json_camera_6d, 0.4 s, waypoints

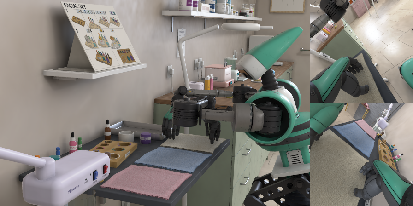R 97 156 2093, -3 98 19, -39 17 -91, 50, tips 15 14 124, 21 79 125, 4 80 125, -12 80 122, -28 82 109. L 277 172 2018, -3 98 18, -40 16 -90, 50, tips 15 -15 124, 21 -79 125, 4 -79 125, -12 -80 122, -27 -82 109. Base. Camera 1343, 2 -98 -18
{"right": {"position": [0.097, 0.156, 2.093], "rotation": [0.922, 0.100, -0.375, -0.387, 0.165, -0.907], "gripper": 0.050, "thumb": [0.015, 0.014, 0.124], "index": [0.021, 0.079, 0.125], "middle": [0.004, 0.080, 0.125], "ring": [-0.012, 0.080, 0.122], "little": [-0.028, 0.082, 0.109]}, "left": {"position": [0.277, 0.172, 2.018], "rotation": [0.917, 0.102, -0.385, -0.397, 0.157, -0.904], "gripper": 0.050, "thumb": [0.015, -0.015, 0.124], "index": [0.021, -0.079, 0.125], "middle": [0.004, -0.079, 0.125], "ring": [-0.012, -0.080, 0.122], "little": [-0.027, -0.082, 0.109]}, "base": [0.000, 0.000, 0.000]}

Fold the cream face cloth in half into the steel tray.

{"right": {"position": [0.096, 0.161, 2.094], "rotation": [0.921, 0.100, -0.375, -0.387, 0.165, -0.907], "gripper": 0.050, "thumb": [0.015, 0.015, 0.124], "index": [0.021, 0.080, 0.125], "middle": [0.004, 0.080, 0.125], "ring": [-0.012, 0.079, 0.122], "little": [-0.027, 0.082, 0.109]}, "left": {"position": [0.278, 0.178, 2.021], "rotation": [0.917, 0.102, -0.385, -0.397, 0.158, -0.904], "gripper": 0.050, "thumb": [0.015, -0.014, 0.124], "index": [0.021, -0.080, 0.125], "middle": [0.004, -0.079, 0.125], "ring": [-0.012, -0.080, 0.122], "little": [-0.027, -0.081, 0.109]}, "base": [0.000, 0.000, 0.000]}
